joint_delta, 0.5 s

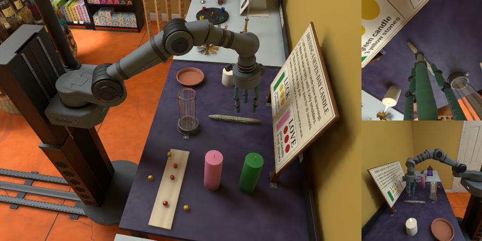R joints 10 -28 53 59 -22 71 -4, 707 129 113, 12 1 -99, 7 -100 0, 56. Torso joints 803. Base. Camera 615 -659 914, -15 64 -76, 98 18 -5

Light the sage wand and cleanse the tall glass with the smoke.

R408622646311480577480500 B500500500
